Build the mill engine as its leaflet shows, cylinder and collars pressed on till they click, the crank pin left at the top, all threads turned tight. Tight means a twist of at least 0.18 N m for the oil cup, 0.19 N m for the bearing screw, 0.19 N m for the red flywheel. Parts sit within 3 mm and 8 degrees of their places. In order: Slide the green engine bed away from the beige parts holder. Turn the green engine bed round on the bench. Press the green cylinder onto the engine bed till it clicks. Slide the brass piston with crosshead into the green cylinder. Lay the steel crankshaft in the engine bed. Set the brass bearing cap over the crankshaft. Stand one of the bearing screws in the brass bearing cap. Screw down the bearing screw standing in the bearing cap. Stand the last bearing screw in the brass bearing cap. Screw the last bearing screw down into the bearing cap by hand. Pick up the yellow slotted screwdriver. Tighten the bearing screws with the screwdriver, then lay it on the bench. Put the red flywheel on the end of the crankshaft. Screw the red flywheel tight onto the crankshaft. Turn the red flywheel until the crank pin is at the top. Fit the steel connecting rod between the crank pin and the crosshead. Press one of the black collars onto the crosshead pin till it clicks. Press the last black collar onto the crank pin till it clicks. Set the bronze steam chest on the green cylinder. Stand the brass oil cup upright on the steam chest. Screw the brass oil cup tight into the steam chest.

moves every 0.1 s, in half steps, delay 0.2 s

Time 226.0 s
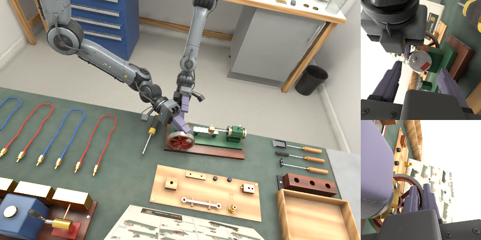C552 R528666359567512427517402500011e421616413 L525678386494500400491600500064e539601488

R500498500
R500498502
R499500506
R500500508
R500498508
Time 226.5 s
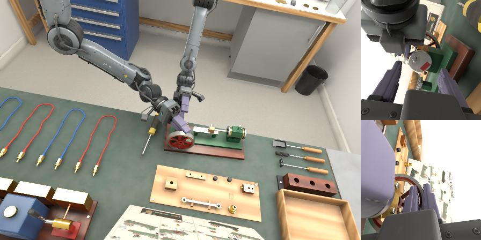C552 R528666360567512427518402500011e421616413 L525678386494500400491600500064e539601488

R499500506
R499500506
hold
hold
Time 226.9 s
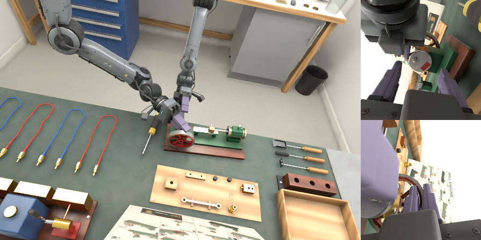C552 R528666361567511427517402501011e421616414 L525677386494500400491600500064e539601488

hold
R501500504
R500500502
R500500500
hold
hold
R500500500500500500510
R500500500500500500509
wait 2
